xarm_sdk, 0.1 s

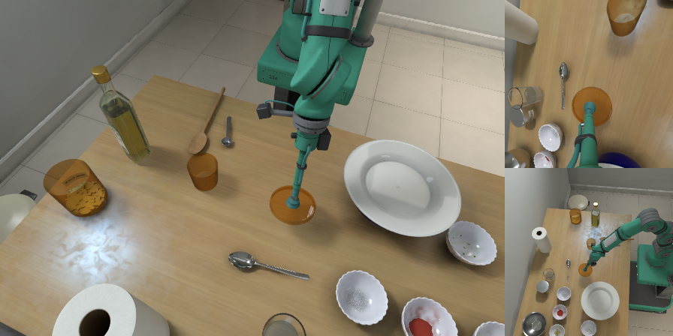R 584 136 77, 32 7 -94, -86 -39 -33, 0. Camera 922 152 698, -53 -19 -83, -37 93 2
arm.set_servo_cartesian([584.3, 135.8, 77.3, -160.8, -3.5, -67.0])
arm.set_gripper_position(0)

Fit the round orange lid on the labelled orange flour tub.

arm.set_servo_cartesian([587.6, 121.8, 108.6, -153.2, -4.7, -68.9])
